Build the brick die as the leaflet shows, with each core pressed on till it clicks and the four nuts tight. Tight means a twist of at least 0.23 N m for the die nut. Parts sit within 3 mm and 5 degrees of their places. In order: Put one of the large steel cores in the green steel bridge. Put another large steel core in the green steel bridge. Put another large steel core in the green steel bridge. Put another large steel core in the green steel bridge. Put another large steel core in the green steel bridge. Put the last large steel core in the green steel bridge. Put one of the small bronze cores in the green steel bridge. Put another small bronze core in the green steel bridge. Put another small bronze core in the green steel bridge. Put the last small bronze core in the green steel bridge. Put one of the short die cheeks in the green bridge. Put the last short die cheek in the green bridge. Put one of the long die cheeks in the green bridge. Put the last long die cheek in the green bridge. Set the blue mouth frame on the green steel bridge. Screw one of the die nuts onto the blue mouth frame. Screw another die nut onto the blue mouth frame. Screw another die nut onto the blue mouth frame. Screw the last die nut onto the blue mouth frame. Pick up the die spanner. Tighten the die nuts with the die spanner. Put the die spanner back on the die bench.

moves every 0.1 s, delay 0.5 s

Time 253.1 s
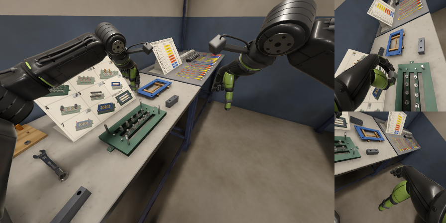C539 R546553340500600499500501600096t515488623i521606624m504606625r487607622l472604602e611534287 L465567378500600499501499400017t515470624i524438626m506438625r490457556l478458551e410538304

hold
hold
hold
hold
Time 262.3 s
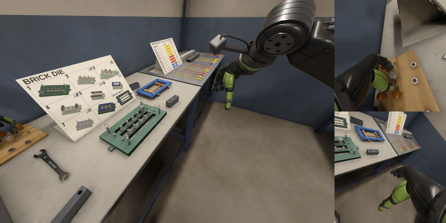C539 R546552340500600500500500600096t515488623i521606624m504606625r487607622l472604602e612534288 L331598333500600500486500401038t515480624i524426626m507426625r490459566l479461560e368555250

hold
Lt500495500i500506500m500505500
Lt500496500i500506500m500505500
Lt500497500i500506500m500505500
Lt500496500i500506500m500505500
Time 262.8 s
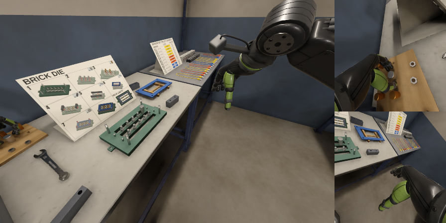C539 R546552340500600500500500600096t515488623i521606624m504606625r487607622l472604602e612534288 L331599333500600500486500401036t515479624i524428626m507427625r490459566l479461560e368555249

Lt500496500i500506500m500505500
Lt500501500i500501499m500506500
Lt501496499i499504499m500502499
Lt502487496i499507497m499504497r500500498l500500498
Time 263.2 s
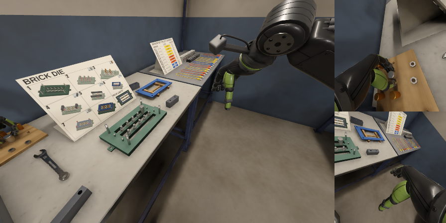C539 R546552340500600500500500600096t515488623i521606624m504606625r487607622l472604602e612534288 L331599333500600500486500401023t515473624i524436626m507434625r490459566l479461560e368555249

Lt502480494i499509497m499506496r500500497l501500497
Lt501485496i499507498m500505498
L501497499t501485496i498508498m500505498r500500497l501499497
L501494500m500506498r500500497
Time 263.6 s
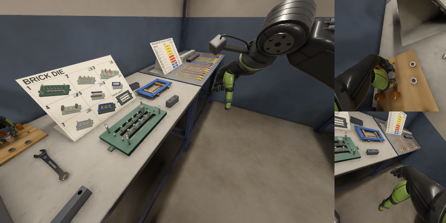C539 R546552340500600500500500600096t515488623i521606624m504606625r487607622l472604602e612534288 L331599333500600500486500401020t515474625i524438626m507438626r490459566l479461560e368555249

L501487500i498509497l500500498
L501478499t502485496r499500497l500500498
L507464497t502484496l500500498
L516450495501501500500t502482495i499510497m500507497r500499497l500499498
